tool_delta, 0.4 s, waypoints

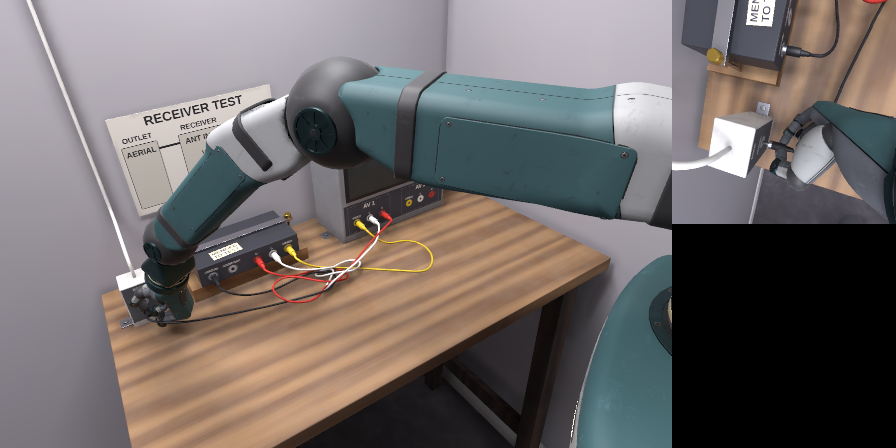R -386 524 608, -87 48 13, 49 85 19, 1, tips 18 35 106, 20 56 108, 6 46 62. Camera 568, -4 52 86, 100 8 0

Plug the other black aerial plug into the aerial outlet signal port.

R505499502500500500499t501512494i501489493m500499501
